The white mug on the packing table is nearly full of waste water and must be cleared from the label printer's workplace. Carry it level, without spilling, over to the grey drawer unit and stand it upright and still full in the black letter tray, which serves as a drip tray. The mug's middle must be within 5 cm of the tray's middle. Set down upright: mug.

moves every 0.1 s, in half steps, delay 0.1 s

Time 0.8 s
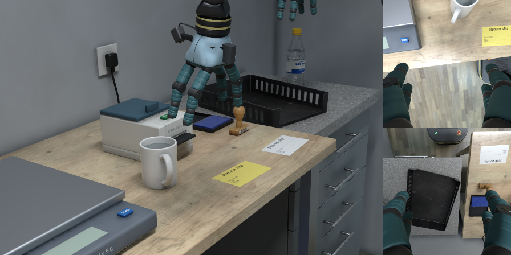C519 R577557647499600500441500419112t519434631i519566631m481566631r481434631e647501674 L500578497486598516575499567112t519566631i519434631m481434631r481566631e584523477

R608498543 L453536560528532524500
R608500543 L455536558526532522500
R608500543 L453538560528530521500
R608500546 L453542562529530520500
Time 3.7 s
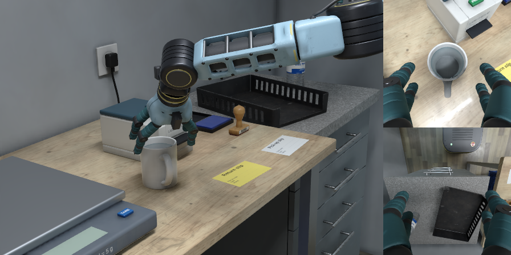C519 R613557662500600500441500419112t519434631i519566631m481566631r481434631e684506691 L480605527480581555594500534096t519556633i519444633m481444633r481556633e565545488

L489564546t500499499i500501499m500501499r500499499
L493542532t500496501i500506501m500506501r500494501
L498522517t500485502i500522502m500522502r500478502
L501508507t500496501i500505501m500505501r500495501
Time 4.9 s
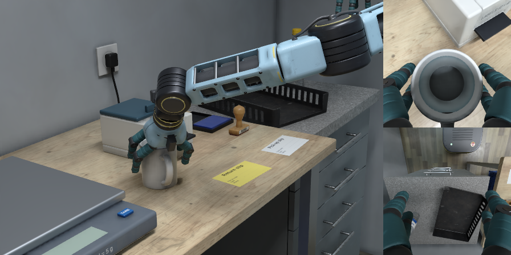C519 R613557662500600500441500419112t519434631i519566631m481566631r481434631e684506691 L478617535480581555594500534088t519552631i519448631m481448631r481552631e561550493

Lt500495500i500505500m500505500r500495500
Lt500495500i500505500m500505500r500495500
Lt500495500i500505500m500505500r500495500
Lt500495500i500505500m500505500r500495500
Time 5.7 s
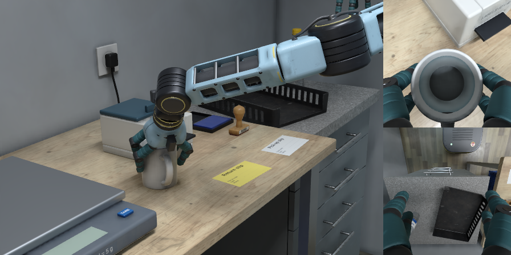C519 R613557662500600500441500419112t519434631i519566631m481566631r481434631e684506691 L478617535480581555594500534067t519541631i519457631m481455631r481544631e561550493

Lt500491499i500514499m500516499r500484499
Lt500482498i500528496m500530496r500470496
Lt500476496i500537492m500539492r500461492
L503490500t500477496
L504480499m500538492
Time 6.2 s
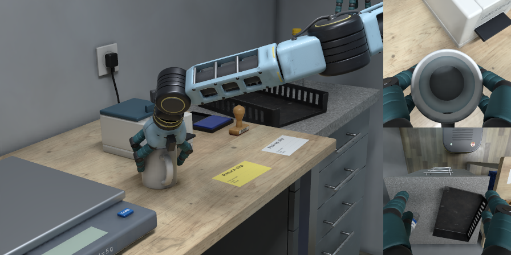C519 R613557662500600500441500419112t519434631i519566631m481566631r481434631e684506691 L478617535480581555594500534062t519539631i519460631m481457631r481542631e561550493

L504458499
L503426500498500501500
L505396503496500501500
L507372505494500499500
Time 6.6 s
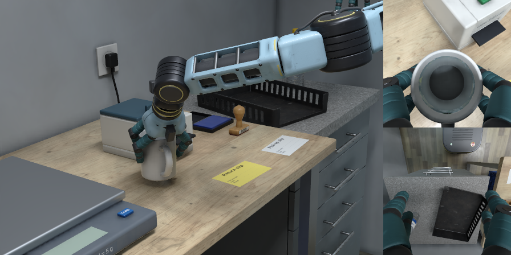C519 R613557662500600500441500419112t519434631i519566631m481566631r481434631e684506691 L478607535480582554594500534062t519538631i519460631m481457631r481542631e563547490

L512368511496500498500
L514378520
L523402540
L531428563
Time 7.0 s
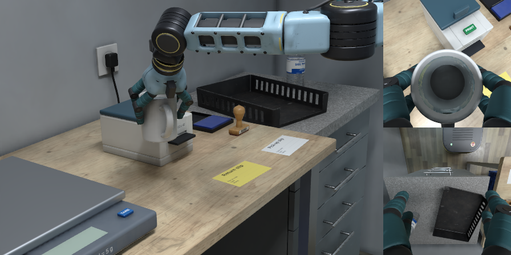C519 R613557662500600500441500419112t519434631i519566631m481566631r481434631e684506691 L480585540481583552594500534062t519538631i519460631m481457631r481542631e564542489

L543452586
L553472607
L560486619
L564494627500500500500
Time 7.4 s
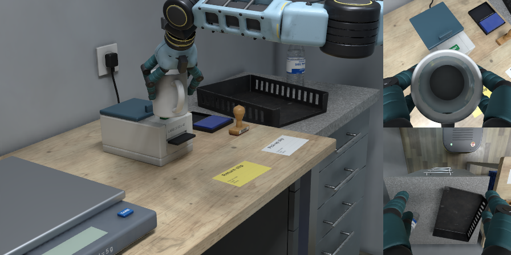C519 R613557662500600500441500419112t519434631i519566631m481566631r481434631e684506691 L488581558481583552594500534062t519538631i519460631m481457631r481542631e564542489

L564496627
L564498627
L564498627e468516540
L564498627503500500500
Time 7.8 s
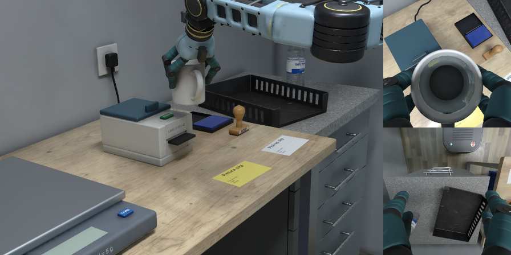C519 R613557662500600500441500419112t519434631i519566631m481566631r481434631e684506691 L498582581480583552594500535062t519538631i519460631m481457631r481542631e560545494

L564498627
L565498625
L564500624500498500500
L562500625
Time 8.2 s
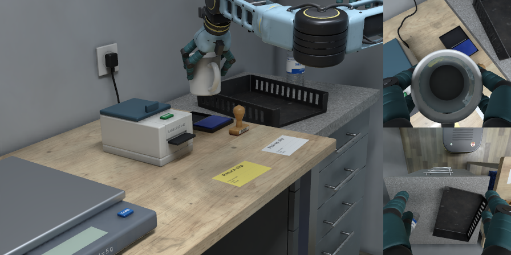C519 R613557662500600500441500419112t519434631i519566631m481566631r481434631e684506691 L509583603480583552593500536062t519538631i519460631m481457631r481542631e553549504

L562502625
L564502627
L562504625
L564504624e480510608
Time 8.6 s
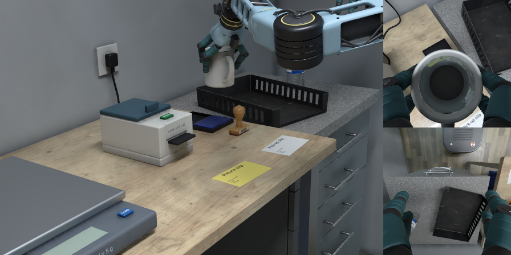C519 R613557662500600500441500419112t519434631i519566631m481566631r481434631e684506691 L519584625480583552593500536062t519538631i519460631m481457631r481542631e548553521

Re500494497 L564506624
L564506624501498502500
L561508624
L561512624
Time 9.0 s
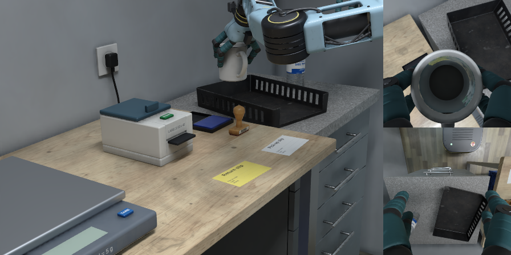C519 R613557663500600500441500419112t519434631i519566631m481566631r481434631e685505691 L529586647479583551593500537062t519538631i519460631m481457631r481542631e546554541

L563516622
L561520621
L560524619
L559532618
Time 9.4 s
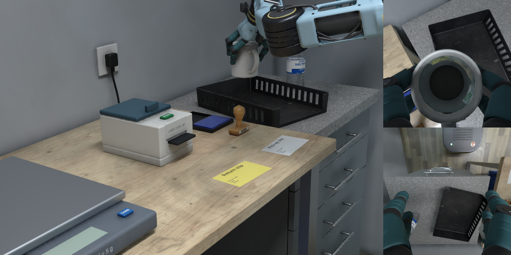C519 R613557663500600500441500419112t519434631i519566631m481566631r481434631e685505691 L538590667479583551593500537062t519538631i519460631m481457631r481542631e551554562

L556544612
L553558604
L544568588
L534576563
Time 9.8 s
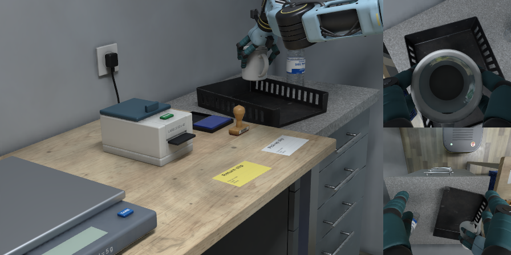C519 R614557663500600500441500419112t519434631i519566631m481566631r481434631e685505691 L547600686479583551593500537062t519538631i519460631m481457631r481542631e563555581

L522572536503498500500
L510556515
L503536500
L499516496500500500500
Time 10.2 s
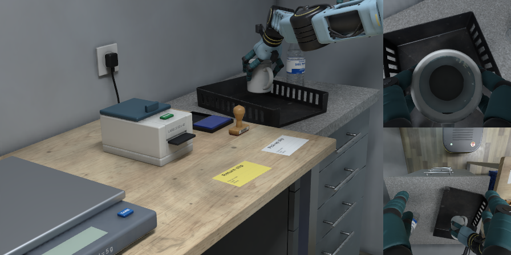C519 R614557663500600500441500419112t519434631i519566631m481566631r481434631e685505691 L550611692479583552593500538062t519538631i519460631m481457631r481542631e571559587

hold
L501498494
hold
hold
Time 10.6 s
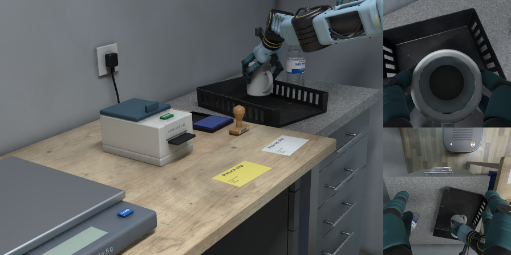C519 R614557663500600500441500419112t519434631i519566631m481566631r481434631e685505691 L550612692479583552593500538062t519538631i519460631m481457631r481542631e571559587

hold
hold
L502494493
L501494492
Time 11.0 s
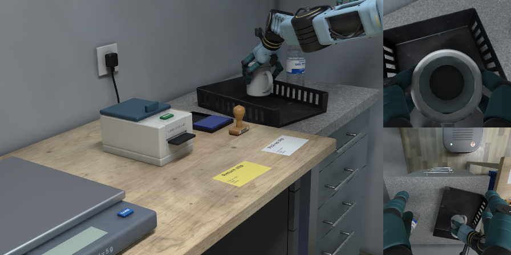C519 R613557663500600500441500419112t519434631i519566631m481566631r481434631e685505691 L549612692479583552593500538062t519538631i519460631m481457631r481542631e571559587

hold
L499496493
hold
hold
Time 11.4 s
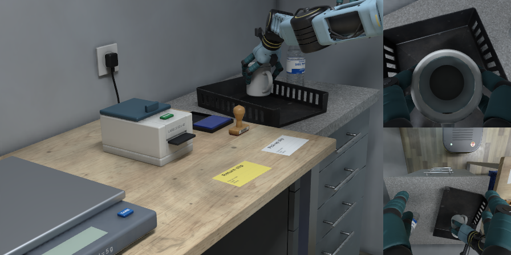C519 R613557663500600500441500419112t519434631i519566631m481566631r481434631e685505691 L549612691479583552593500537062t519538631i519460631m481457631r481542631e570559587

hold
L503502495
L503512495
L501530494
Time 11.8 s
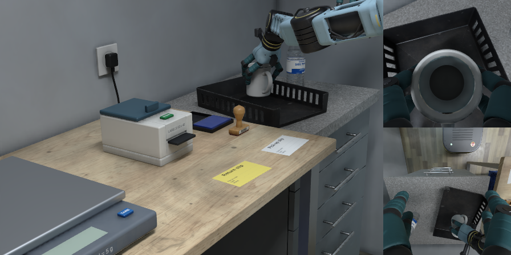C519 R614557663500600500441500419112t519434631i519566631m481566631r481434631e685505691 L549613691479583552593500538062t519538631i519460631m481457631r481542631e571560587

L501542494
L501542494
L503534495
L503522495
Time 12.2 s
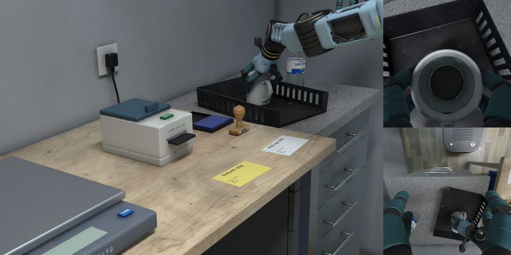C519 R613557663500600500441500419112t519434631i519566631m481566631r481434631e685505691 L549621691479583552593500537062t519538631i519460631m481457631r481542631e573562588

L503514495
hold
hold
hold
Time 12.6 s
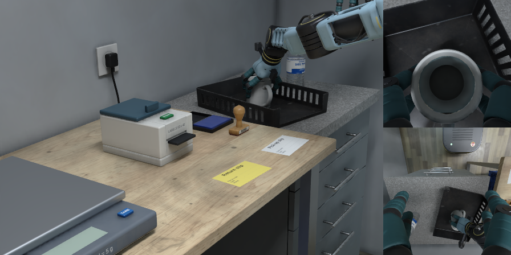C519 R614557663500600500441500419112t519434631i519566631m481566631r481434631e685505691 L549623691479583552593500537062t519538631i519460631m481457631r481542631e574563588

hold
hold
hold
L500496497t500485498i501525496m501528496r501473496
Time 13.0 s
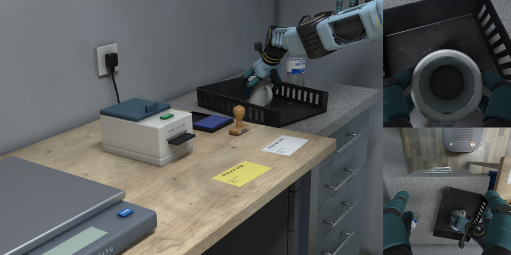C519 R614557663500600500441500419112t519434631i519566631m481566631r481434631e685505691 L549623691479583552593500538062t519538631i519460631m481457631r481542631e574563588

L500494497t500496500i500507500m500508500r500492500
L502484496t500501500i500499500m500499500r500501500
L504468492t500503500i500497500m500497500r500503500
L507442484t500506500i500495500m500495500r500505500
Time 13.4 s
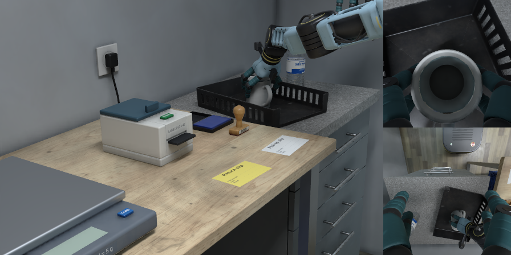C519 R614557663500600500441500419112t519434631i519566631m481566631r481434631e685505691 L549621692479583552593500537067t519541631i519458631m481455631r481544631e574562588

L511420470t500520500i500482500m500482500r500518500
L517404452t500527499i500475499m500479499r500519500
L524400438t500518500i500477499m500484500r500517500e437482440
L526406429t500508499i500489499r500509499
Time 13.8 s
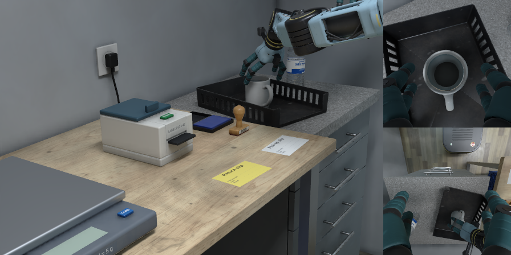C519 R614557663500600500441500419112t519434631i519566631m481566631r481434631e685505691 L553604684479583552593500538112t519566631i519433631m481435631r481564631e563559579

L526420429t499500500i500498500
L522440442
L517462458t500500501
L509482477i500501500
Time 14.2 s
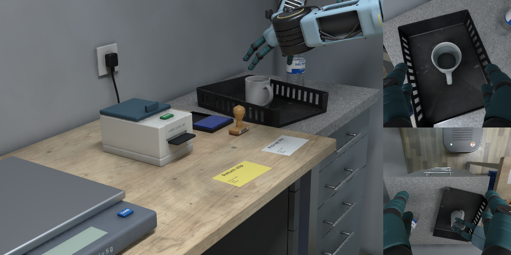C519 R614557663500600500441500419112t519434631i519566631m481566631r481434631e685505691 L556594674479582552593500537112t519566631i519433631m481434631r481566631e556557571

L505492488
hold
hold
hold
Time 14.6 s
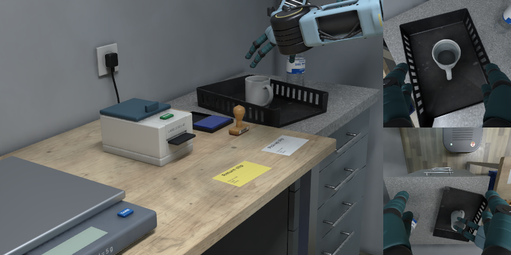C519 R614557663500600500441500419112t519434631i519566631m481566631r481434631e685505691 L556594674479583552593500538112t519566631i519434631m481434631r481566631e556556570

hold
hold
L500500500
hold
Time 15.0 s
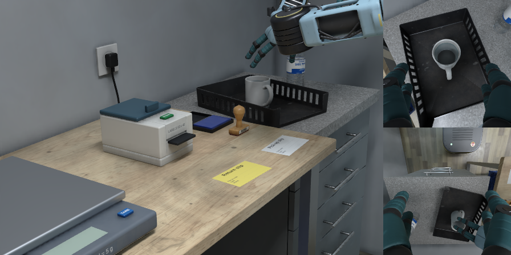C519 R614557663500600500441500419112t519434631i519566631m481566631r481434631e685505691 L556594674479583552593500538112t519566631i519434631m481434631r481566631e556556570

hold
L502498499
hold
hold
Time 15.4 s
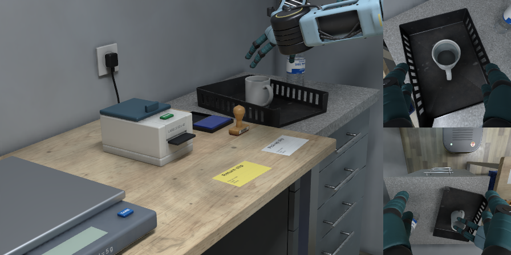C519 R614557663500600500441500419112t519434631i519566631m481566631r481434631e685505691 L556594674479583552593500538112t519566631i519434631m481434631r481566631e556556570

hold
hold
hold
hold
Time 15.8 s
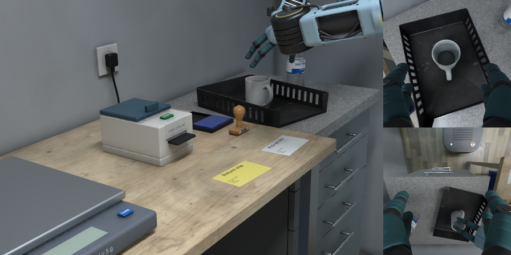C519 R614557663500600500441500419112t519434631i519566631m481566631r481434631e685505691 L556594674479583552593500538112t519566631i519434631m481434631r481566631e556556570

hold
hold
hold
hold
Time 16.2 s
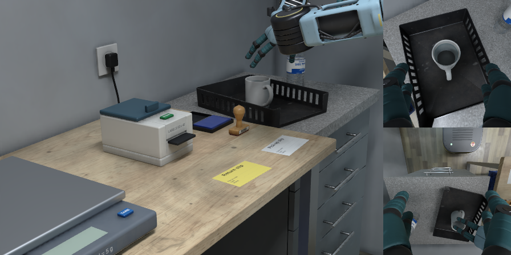C519 R614557663500600500441500419112t519434631i519566631m481566631r481434631e685505691 L556594674479583552593500538112t519566631i519434631m481434631r481566631e556556570

hold
hold
hold
hold
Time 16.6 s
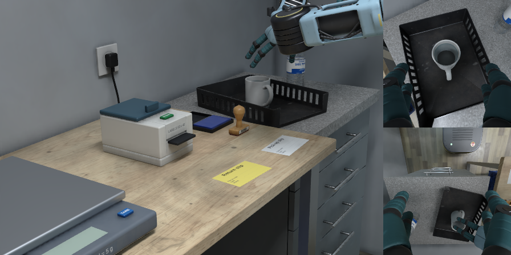C519 R614557663500600500441500419112t519434631i519566631m481566631r481434631e685505691 L556594674479583552593500538112t519566631i519434631m481434631r481566631e556556570

hold
hold
hold
hold
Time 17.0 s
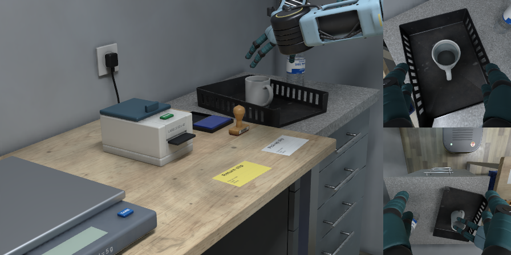C519 R614557663500600500441500419112t519434631i519566631m481566631r481434631e685505691 L556594674479583552593500538112t519566631i519434631m481434631r481566631e556556570

done
